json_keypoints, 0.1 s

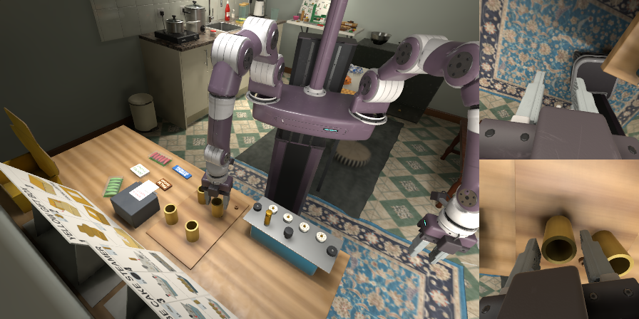R 389 -259 69, 0 0 -100, 0 -100 0, 55. L 469 342 172, 0 0 -100, -12 -99 0, 38. Base. Camera 928 -77 746, -75 -16 -64, -26 96 6
{"right": {"points": [389.4, -259.4, 188.8, 389.4, -221.9, 68.8, 389.1, -296.5, 68.7]}, "left": {"points": [469.1, 341.6, 292.1, 465.9, 313.1, 172.1, 472.9, 370.4, 172.2]}, "base": [0.0, 0.0, 0.000]}

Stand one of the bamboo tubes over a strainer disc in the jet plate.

{"right": {"points": [388.5, -258.6, 182.5, 389.2, -232.9, 62.5, 389.0, -284.6, 62.6]}, "left": {"points": [468.8, 341.7, 292.1, 465.5, 313.3, 172.1, 472.5, 370.6, 172.2]}}
